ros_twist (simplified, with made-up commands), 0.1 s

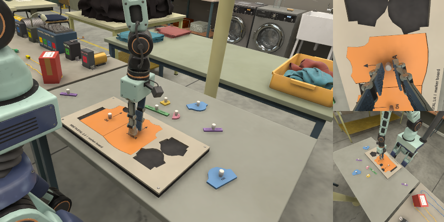R 349 -81 36, -1 5 -100, -98 -19 0, 23. Base. Camera -113 -548 498, 68 51 -52, 63 -77 7

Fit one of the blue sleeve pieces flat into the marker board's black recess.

twist: {linear: {x: 0.005, y: -0.050, z: 0.098}, angular: {x: 0.00, y: 0.00, z: 0.20}}
gripper: {position: 0.050}
cmd_vel: {linear: {x: 0.000, y: 0.000}, angular: {z: 0.00}}
